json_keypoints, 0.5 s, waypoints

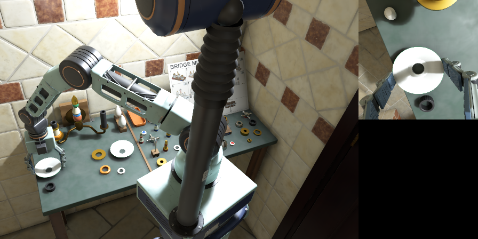R 541 281 24, 0 0 -100, -30 -95 0, 99. Base. Camera -355 473 1049, 53 -52 -67, -64 -76 9
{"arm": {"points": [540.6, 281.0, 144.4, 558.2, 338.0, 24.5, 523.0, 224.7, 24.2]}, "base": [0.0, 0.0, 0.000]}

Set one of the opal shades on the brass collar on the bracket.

{"arm": {"points": [548.8, 274.3, 255.0, 565.6, 329.0, 135.1, 531.8, 220.1, 134.9]}, "base": [0.0, 0.2, 0.000]}
